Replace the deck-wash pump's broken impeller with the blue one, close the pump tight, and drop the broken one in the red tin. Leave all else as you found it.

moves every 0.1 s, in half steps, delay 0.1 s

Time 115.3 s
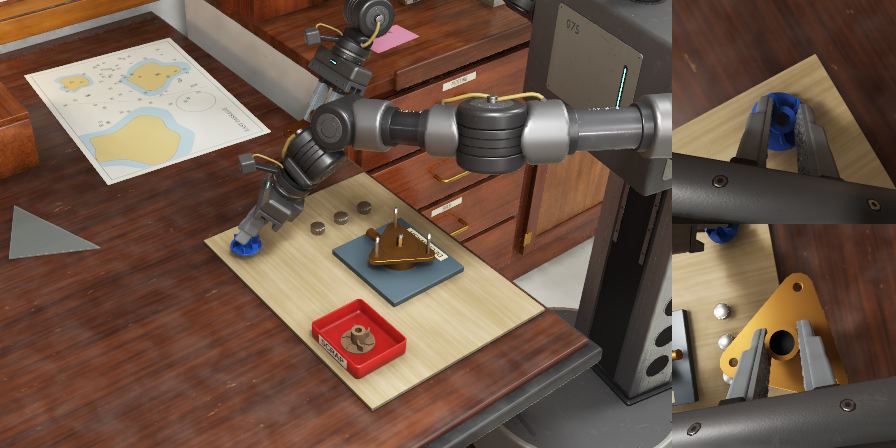C538 R492727614456583466440501580023e512649693 L462752567441580505509500600020e558683538

L551418495
L572434492e525438431
L590462490
L601486489
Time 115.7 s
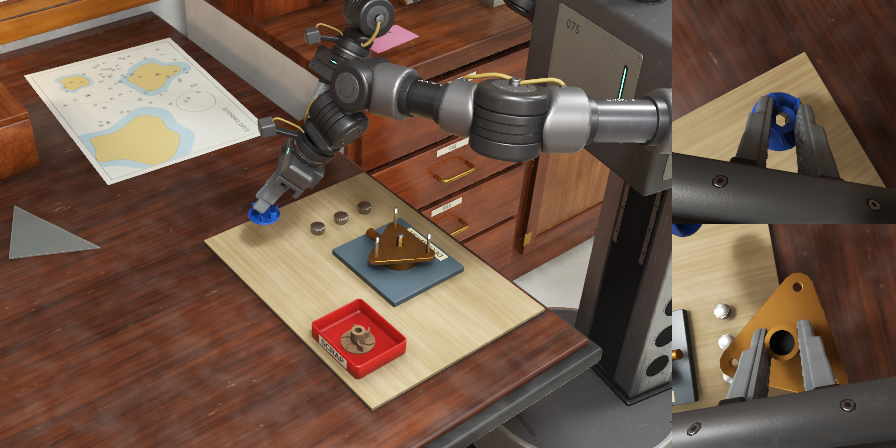C538 R492727614456583466440501580023e512649694 L472735566440580505509500600020e562669526

L604498489
L603500491
L603502491
L606502491
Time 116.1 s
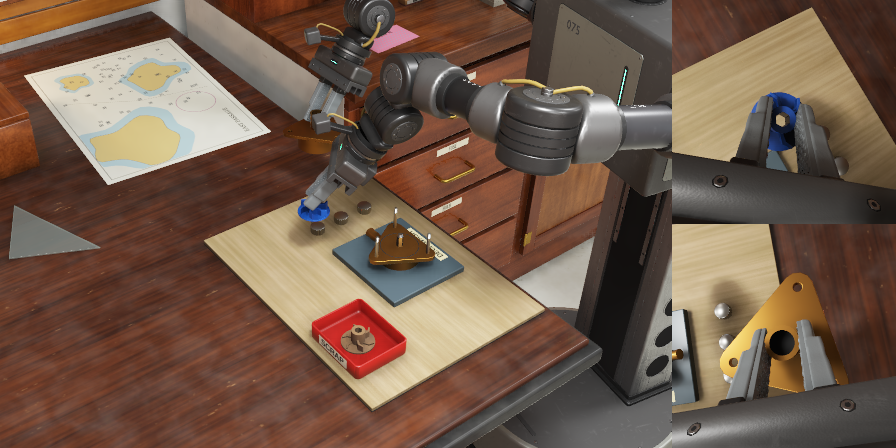C538 R492727614456583466440501580023e512649694 L494733564440580505509500600020e569665510

L606502491
L604504489e523478472
L596510490e519480479
L585520493e512478490
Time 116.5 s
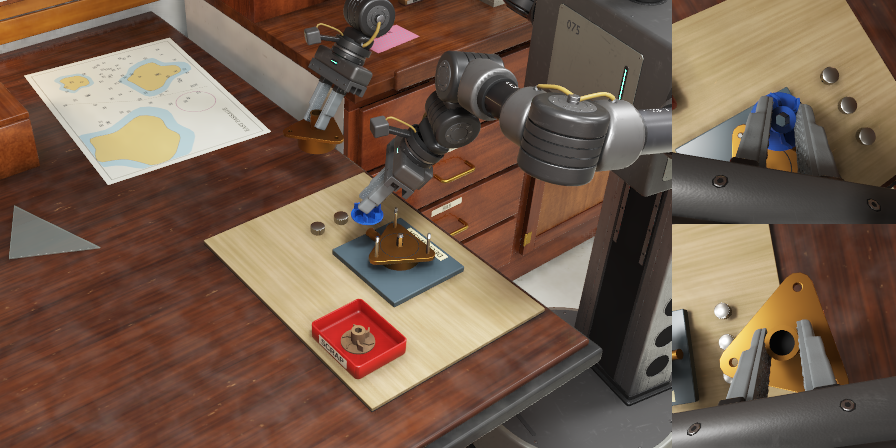C538 R492727614456583466440500580023e512649694 L516733562440580505509500600020e574662502

L552534496e503484503
L520540499
L504528501
L500510500
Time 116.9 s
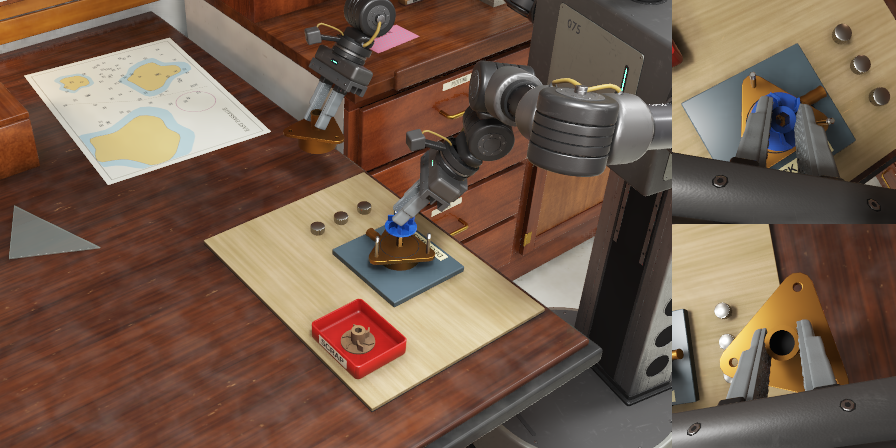C538 R492727614456583466440500580023e512649693 L528739560441580505509500600020e575660501

hold
hold
hold
hold
